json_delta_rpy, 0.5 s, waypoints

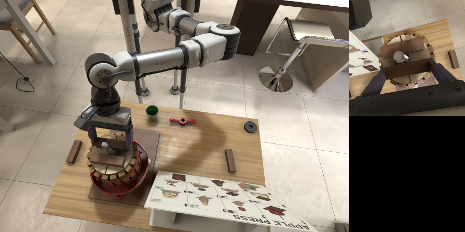R 777 -176 988, 41 -10 -91, -25 -97 0, 93. Base. Camera 995 -36 1504, -49 9 -86, 11 99 4

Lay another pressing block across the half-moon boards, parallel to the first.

{"arm": {"position": {"x": 0.0, "y": 0.0, "z": -2.0}, "grip": 0.96}, "base": {"forward": -0.1, "left": 0.2, "turn_left": 0.0}}
